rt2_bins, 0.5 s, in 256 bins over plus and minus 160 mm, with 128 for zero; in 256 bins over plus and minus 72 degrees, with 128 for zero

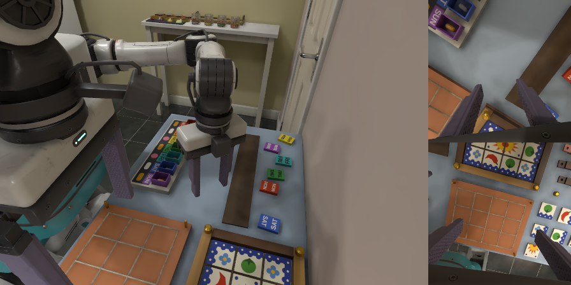R 318 -208 224, 0 0 -100, 0 -100 0, 128. L 422 21 81, -2 0 -100, 81 59 -1, 59. Base. Camera 474 -357 504, -9 78 -62, 99 14 3

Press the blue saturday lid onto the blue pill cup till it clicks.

0 128 128 128 128 128 128 0 216 111 127 128 127 63 137 128 128 128
